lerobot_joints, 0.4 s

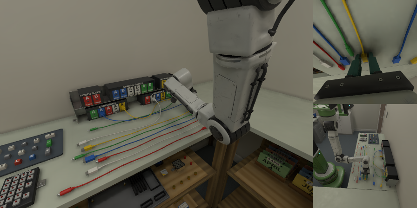R joints 87 20 -81 101 -5 -101 84, 694 -304 17, 0 -42 -91, 100 -1 0, 25. Torso joints 550. Base. Camera 167 245 419, 78 -44 -45, -51 -86 -3
{"j1.pos": 86.7, "j2.pos": 19.9, "j3.pos": -80.8, "j4.pos": 100.5, "j5.pos": -5.1, "j6.pos": -101.2, "j7.pos": 83.6, "grip.pos": 26, "t1.pos": 550.0, "forward.pos": 0.0, "left.pos": 0.0, "turn_left.pos": 0.0}

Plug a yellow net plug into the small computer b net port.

{"j1.pos": 86.6, "j2.pos": 19.9, "j3.pos": -80.8, "j4.pos": 100.5, "j5.pos": -5.1, "j6.pos": -101.2, "j7.pos": 83.6, "grip.pos": 0, "t1.pos": 550.0, "forward.pos": 0.0, "left.pos": 0.0, "turn_left.pos": 0.0}
